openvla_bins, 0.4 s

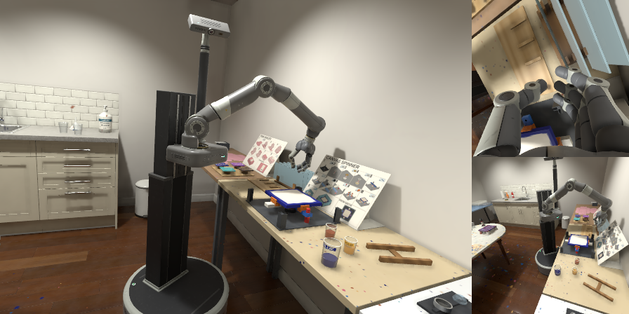R 371 56 1613, -30 86 42, 94 33 1, 13, tips 0 -19 176, 30 17 178, 0 17 178, -30 17 178. Base. Camera 516, 10 -97 -20

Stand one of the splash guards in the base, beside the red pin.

118 115 207 111 57 52 21 128 128 128 128 128 128 128 128 128 128 128 128 128 128 128
